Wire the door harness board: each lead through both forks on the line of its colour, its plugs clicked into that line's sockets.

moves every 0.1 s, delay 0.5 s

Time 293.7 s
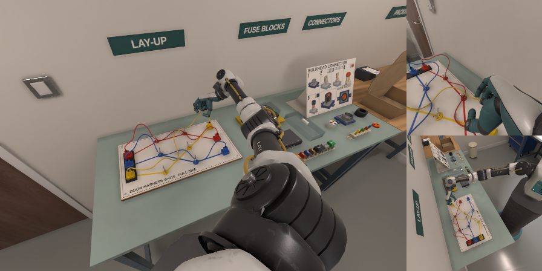C546 R492640415469587462424501565015t517525607i518567608m506544574r490540566l479539560e543593339 E448545

R466520501510495494500t500500501i499502501m500500501r500500501l500500501
R487521499m500500501
R501514498
R502504497501500500500i500501500
hold
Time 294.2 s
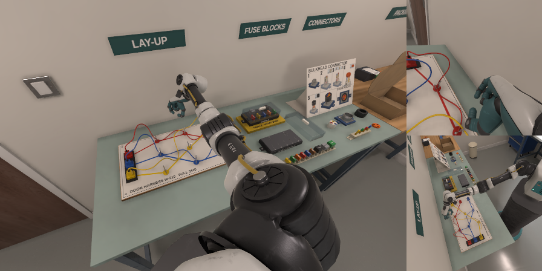C546 R460646420489598483418500557012t517527606i518565607m506544573r490540565l479539559e512597339 E448545

hold
hold
hold
R502498497
R503498497
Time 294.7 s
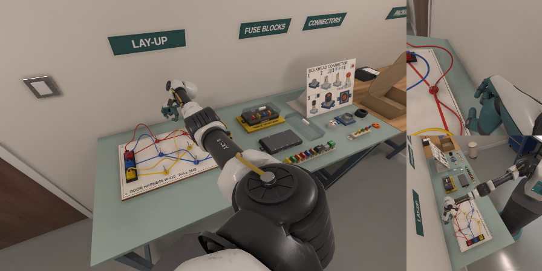C546 R454653421493599489416500554013t517527607i517567608m506544574r490540566l479539560e499591339 E448545

hold
hold
hold
R506498494i500499500
R510500489500501500500
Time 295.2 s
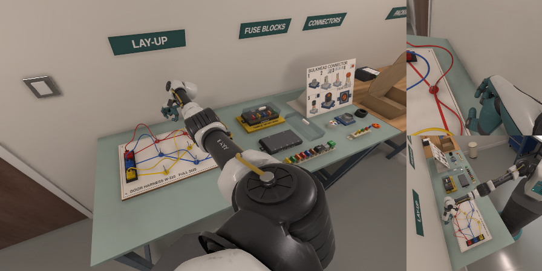C546 R455654421493599489416500554013t517527607i517567608m506544574r490540566l479539560e499592339 E448545

R517503484501502499500
R521505479501503500500
R523508478501502500500t500501500
R517514481500501500500
R509519487
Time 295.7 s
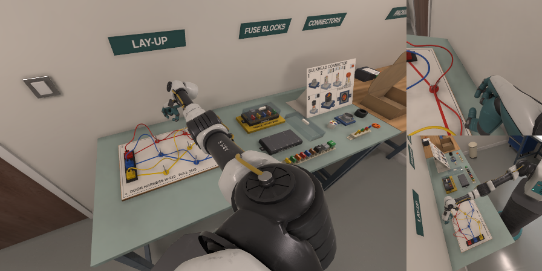C546 R456654421493599489416500554012t517527607i517566608m506544574r490540566l479539560e501594338 E448545

R503521492
R500518495
R499511497
R499505498
hold
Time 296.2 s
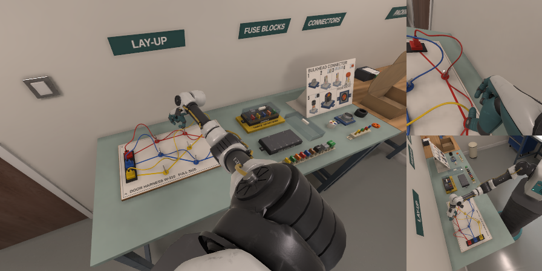C546 R465659412493599491418500557012t517528607i517566608m506544574r490540566l479539560e519611332 E448545

R500498498
hold
hold
hold
hold
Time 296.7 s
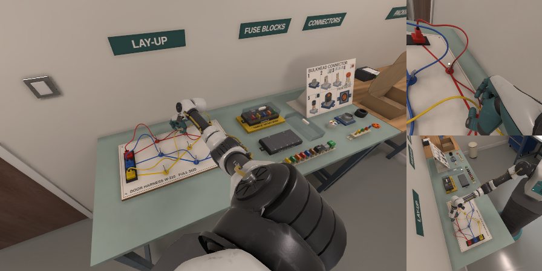C546 R465667411493599490418500557012t517528607i517566608m506544574r490540566l479539560e520614329 E448545

R500498499
R500498500
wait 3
Rt501505500i501495500
hold
Rt500504500i500495500
Ri500495500
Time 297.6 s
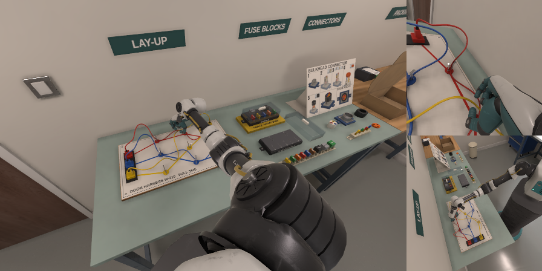C546 R465667411493599490418500557012t517528607i517566608m506544574r490540566l479539560e519613330 E448545

Rt500501500i501495500
Rt500502500i501495500
Rt500503500i500495500
Rt500503500i500495500
Rt500503499i501495499
Rt500504499i501495498
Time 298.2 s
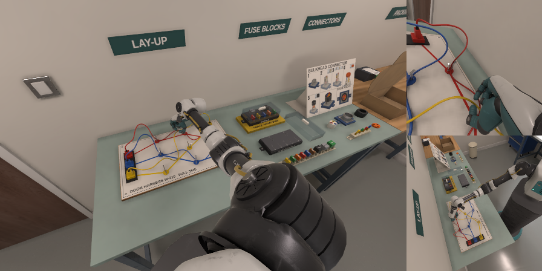C546 R465667411493599490418500557003t517533607i518560608m506544574r490540566l479539560e519613330 E448545

Ri501495498
Rt500505499
Rt500503498i500497498
Rt500506496i501494496m500500497r500501498l500500498
Rt501508495i502492495r500500497l501500497
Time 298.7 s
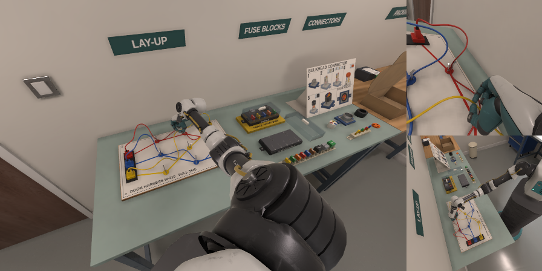C546 R465667411493599490418500557000t518536607i519553609m506544574r490540566l479539560e519613330 E448545

Rm500500497r500500497
Rm500500497r500500497l501501497
Rm500500497r500500497
Rm500500497r500500497l500500498
Rm500500497r500500497l500500498
Rm500500497l500500498
Rm500500497r500500498
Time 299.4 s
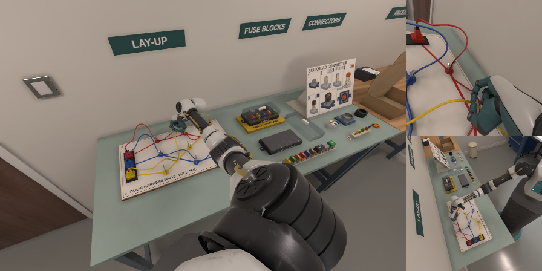C546 R465667411493599490418500557000t519538606i524550608m507544571r490540563l479539557e519613330 E448545

Rt499505497i496497497m499500500r500501500
Rt499498499i495506499m500500505r500500502l501499502
Rt499492502i496513500m500500509r500500506l500499505
Rt499491501i497513500m500500507
Rt499493501i498510501m500499503r500500504l500500503
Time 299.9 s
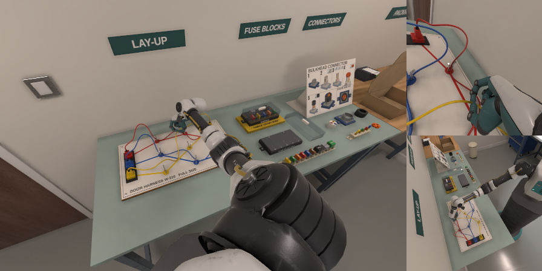C546 R465667411493599490418500557000t519538606i524550607m507544566r490540559l479540553e519613330 E448545

Rt500497500i499504501m500500501l500500502
Rm500500501r500500502
Ri500499500l500500501
hold
hold
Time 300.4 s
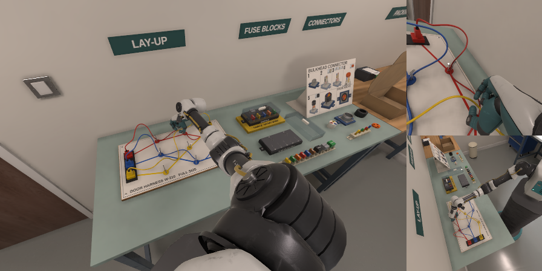C546 R465667411493599490418500557008t517530607i518563607m506543573r490540564l479539557e519613330 E448545

R500500498
R500503498
hold
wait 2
Rt500505500i501495500
hold
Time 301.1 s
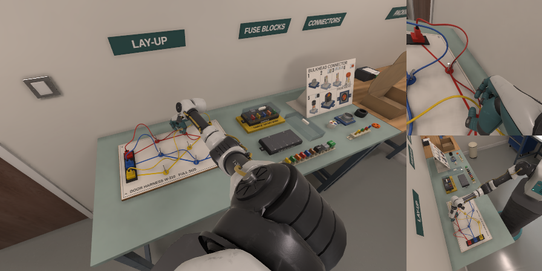C546 R465667411493599490418500557011t518528607i517565608m506543574r490540566l478539559e519613330 E448545

Ri501495500
Rt500502500i500495500
Ri500495500
Rt500502500i500495500
Rt500503500i501495500
Rt500503499i501495499
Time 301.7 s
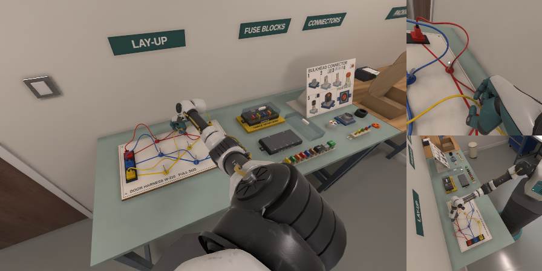C546 R465668411493599491418500557004t518532607i518561608m506543574r490540566l478539559e519613330 E448545

Rt500504499
hold
Rt500504500i500496499
Rt500504500
Rt500504500
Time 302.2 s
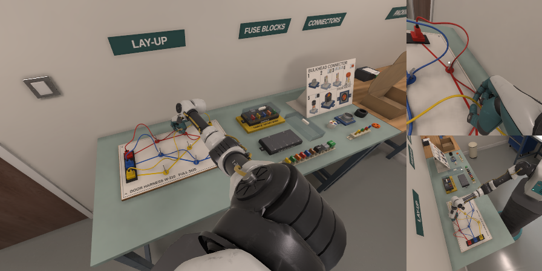C546 R465668411493599490418500557000t518536607i519554608m506543574r490540566l478539559e519613330 E448545

Rt500502498i500498498
Rt501505497i501495497m500500498r500500498l500500499
Rt501508495i502492495m500500497r500500497l501500497
Rm500500497
R500496499m500500497r500500497l501501497
R499490502m500500497r500500497
R499481504501500500500m500500497r500500497l500500498
R500467500502501499500m500500497r500500497l500500498
R504461492503501498500m500500497l500501498
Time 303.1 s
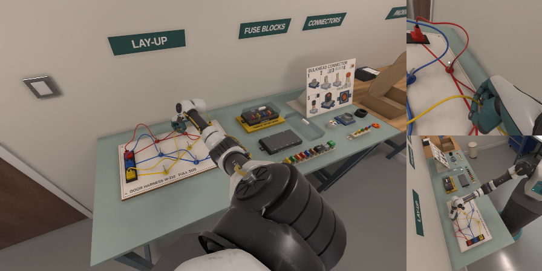C546 R465668411493599490418500557000t517540606i519550607m506543572r491540564l479539557e519613330 E448545

R511472476503501498500m500500497r499501497l500501498
R517488463503501498500m500500497l500501498
R518501453503500498500m500501498
R515506451503500498500m500501498r500501499l500501499
R510510450502500498500m500501499
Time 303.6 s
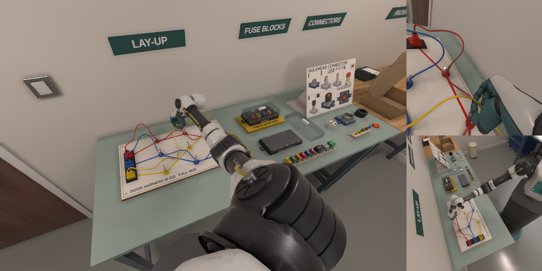C546 R465660412494600492418500557000t517540606i519550607m507543567r491540560l479540554e520612330 E448545

R506510453501501498500m500501499r500501499
R504509461501500499500r500501499
R502506472501500499500r500502499
R501503485
hold
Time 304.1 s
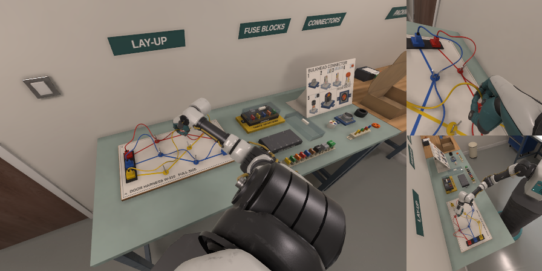C546 R472657394498600498419499558000t517540606i519550607m507544563r490541557l478541551e544617323 E448545

hold
R499499499
hold
R501498501
R505498506
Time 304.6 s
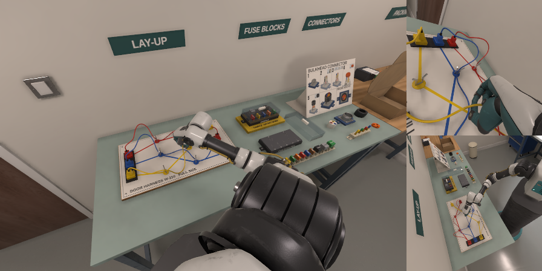C546 R474660379500600500419499559000t517540606i519550607m507545563r490543556l478542551e555619315 E448545

R509499513
R513500519
R516500522500499500500
R517499523
R515498521
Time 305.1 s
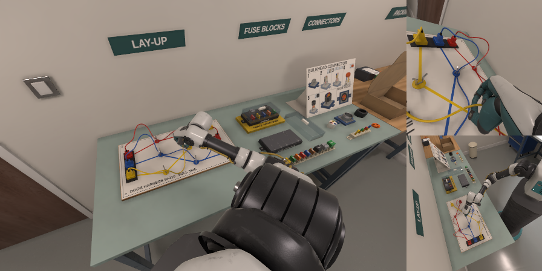C546 R474660380500600500419500559000t517540606i519550607m507545563r490543556l478542551e556619315 E448545

R512498516
R507498509
hold
hold
R499499499
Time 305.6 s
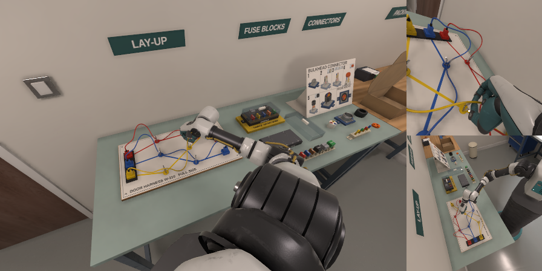C546 R481661390500600500418500558000t517540606i519550607m507545563r490543556l478542551e559612320 E448545

hold
hold
R497501501
R494504503
R493510503500499500500
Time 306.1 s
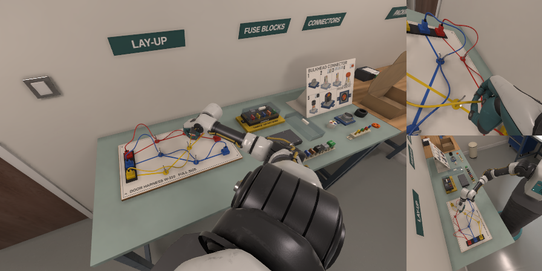C546 R484661394500600500418500558000t517540606i519550607m507545563r490543556l478542551e560609322 E448545

R494516501
R498520500
R501520500
R503517499
R502512499
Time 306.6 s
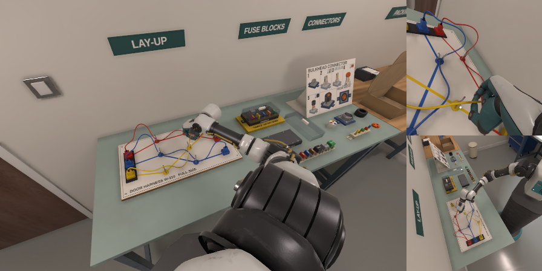C546 R483662395500600500418500558000t517540606i519550607m507545563r490543556l478542551e557611322 E448545

R501505499
hold
R500499499
hold
hold
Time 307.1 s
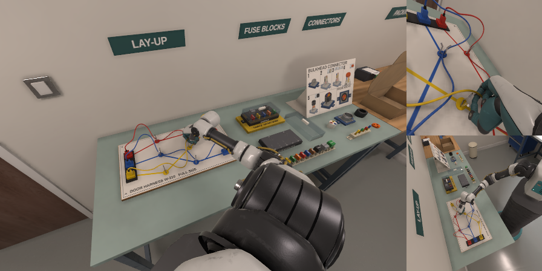C546 R483672395500600500418500557000t517540606i519550607m507545563r490543556l478542551e552617319 E448545

hold
hold
hold
R499499499
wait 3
Rt501505497i501496497m500500501r500500501
Rt500495500i499508500m500498503r500499502l501498502
Rt499486501i497521501m500499506r500499505l500499504
Rt499481501i497524500m500498508r500498505l500498505
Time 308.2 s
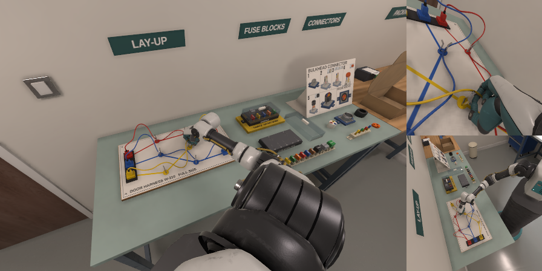C546 R483674395500600500418500557000t517540606i519550607m507545563r490543556l478542551e551618318 E448545

Rt499485500i498517500m500499508
Rt500491500i499507500m500500506r500500502l500500502
Rt500496500r500500502l501500502
hold
Rr500500502l500500502
Rr500500502l500500502
hold
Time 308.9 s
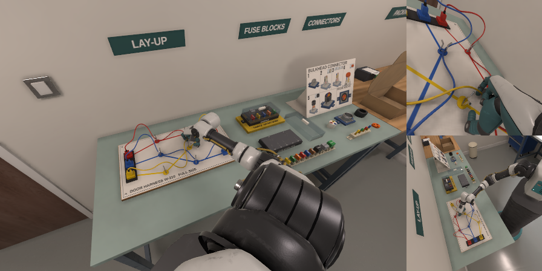C546 R483674395500600500418500557022t516521607i516575607m507543573r490541562l478539556e551618318 E448545

Rr500499501
Rr500499501
R500496499i500499500
R500488499t500503499i500497499m500500499r500500499l500500499
R501476499t500501500i500499500r499500500l501500500
R501462500
R503451501500501500500r500500501
R511447508496503499500
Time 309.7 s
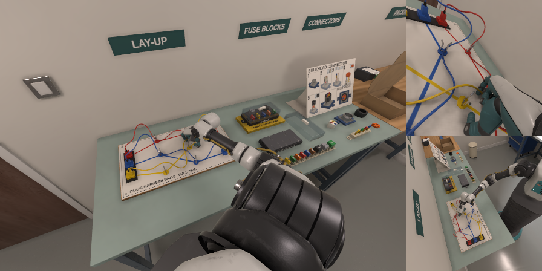C546 R483674395500600500418500557026t516519607i516575608m507543575r490540566l479539560e551618318 E448545

R520449515491505499500
R531453525485508501500
R539461529480509504500
R542469527478508510500
R538477521479506516500
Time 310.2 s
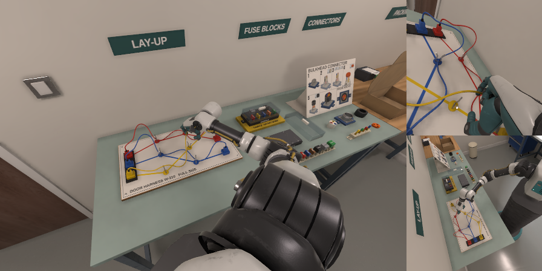C546 R484658396500600500418500558024t516520607i516574608m507543574r490540566l479539560e557610322 E448545

R532486514483505520500
R525493510486503522500
R519499506490502520500m499500501
R512502503494501517500
R507502500497501510500i500500499
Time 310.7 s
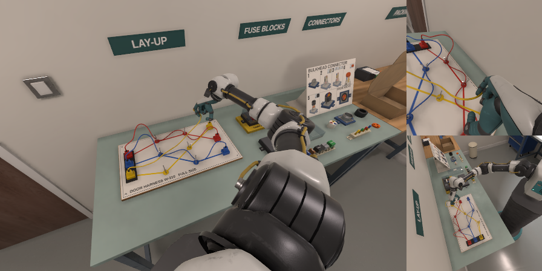C546 R501639407490595471426512566024t516520607i516574608m507543574r490540566l479539560e561589334 E448545

hold
hold
hold
hold
hold
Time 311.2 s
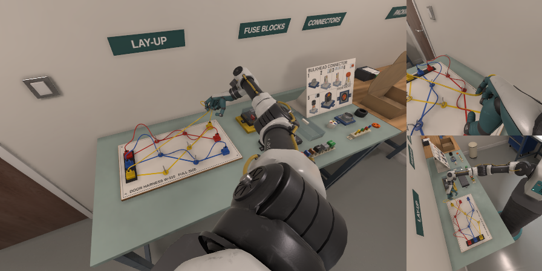C546 R510637412460580455426500567024t516520607i516575608m506543575r490540566l479539560e552588338 E448545

R498484497501500495500i500499499
R495471497503499489500m501500499
R490462494507498482500
R484464492511498478500
R476479487515497478500
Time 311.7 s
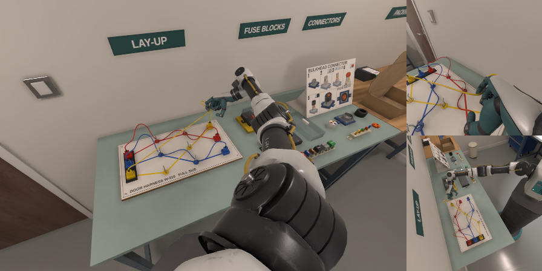C546 R510637412459579455426500567024t516520607i517575608m506544575r490540566l479539560e550588339 E448545

R467500483519495480500
R462525477520494486500
R461540474519493492500
R465550473515493497500m499500500
R470554474512494500500i500500501
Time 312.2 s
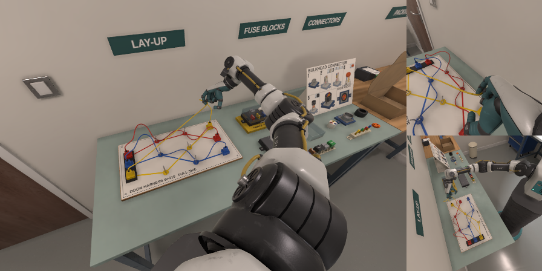C546 R506625411482591463426511566024t516520607i517575607m507543574r490540566l479539560e558582337 E448545

R477548478509495501500
R483537483507496501500
R490520491
R495507495
R499499499501500500500
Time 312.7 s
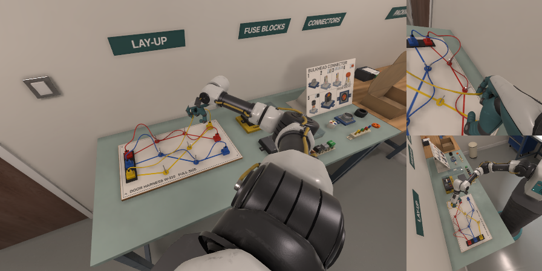C546 R490642401501600492421506561024t516520607i517574607m506543574r490540566l479539560e564589332 E448545

R500498499
hold
Rt500499500i500502500
Rt499492507i499512511
Rt499485515i498522518
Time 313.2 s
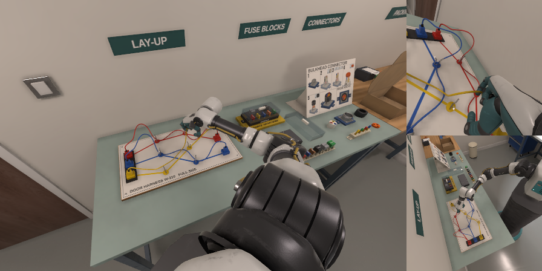C546 R484655396500600500418500557024t516520607i517574608m506543574r490540566l479539560e560606325 E448545

Rt499477516i499523513
Rt502482510i500513504
Rt500489502
Rt499496500
hold
hold
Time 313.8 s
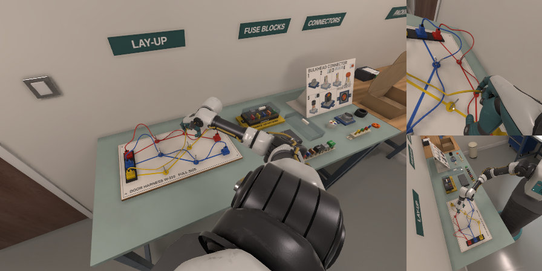C546 R484655396500600500418500557039t516512615i515588621m506543574r490540566l479539560e560606324 E448545

hold
R499495499
R499491500
R498487500
R498484500
R497482500
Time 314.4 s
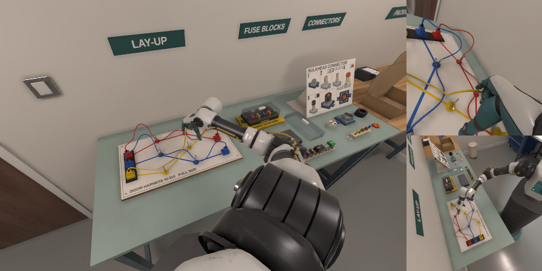C546 R484655396500600500418500557065t515492624i515601625m506543574r490540566l479539560e560606324 E448545

R498482500
R498485500
R499489500
R499493499
hold
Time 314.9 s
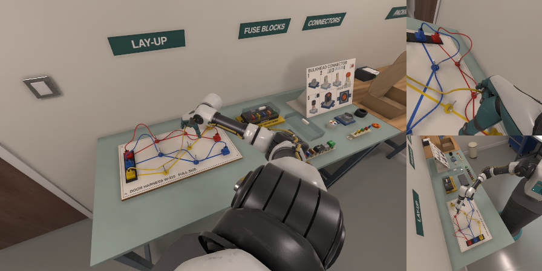C546 R483650396500600500418500557065t515492624i515601625m506543574r490540566l479539560e561603326 E448545

hold
hold
R499491499500502500500
R498484499500504500500
R497474498500507500500
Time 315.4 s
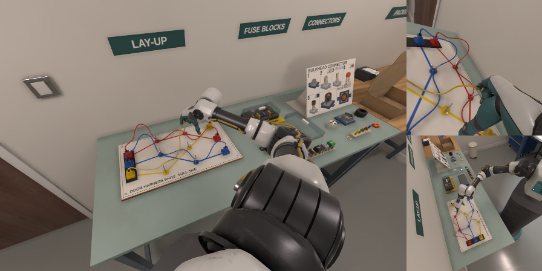C546 R483645396500600500418500557065t515492624i515601625m506543574r490540566l479539560e562599328 E448545

R496468496500509500500
R495465491500513500500
R493468486500517500500
R491475479500520500500
R489480475500522500500
R490485477500519500500
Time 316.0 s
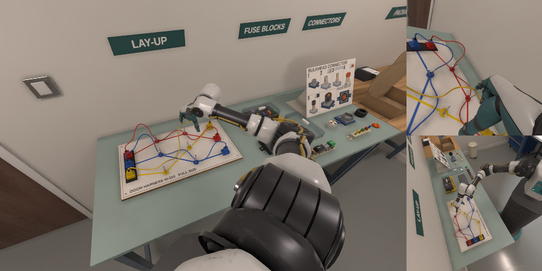C546 R482638396500600500422500563065t515492624i515601625m506543574r490540566l479539560e563596329 E448545

R491489482500514500500
R495494490499508500500
hold
hold
hold
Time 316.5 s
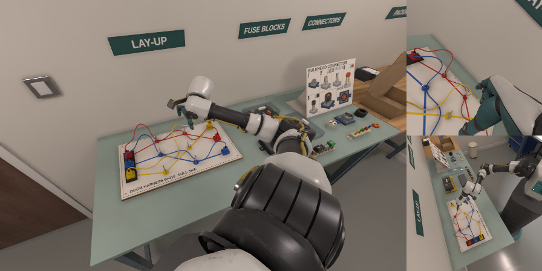C546 R478625387499600501446499584065t515492624i515601625m506543574r490540566l479539560e563594330 E448545

hold
hold
hold
R497499499
hold
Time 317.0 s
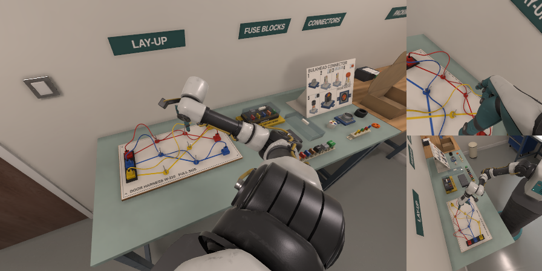C546 R477624384499600500454500589065t515492624i515601625m506543574r490540566l479539560e557604328 E448545

hold
hold
R494505499501498504500t500505500i500494500
R488513498501496510500t500511500i500488499
R484522494501494517500t500511498i500488496
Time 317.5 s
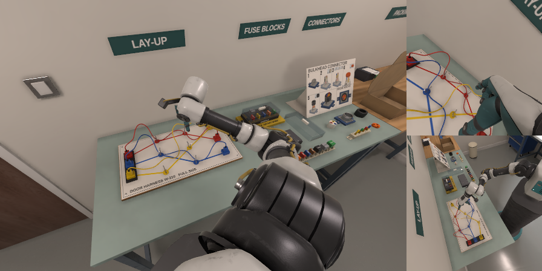C546 R477624384499600500454500589065t515492624i515601625m506543574r490540566l479539560e556604328 E448545

R482528490500493522500t500509494i500488487
R484530483498492524500t500510487i501488483
R487532478496491525500t501510485i502490488
R493532473495491524500t501511488i501490495
R498535470494491523500t501512494i501493499
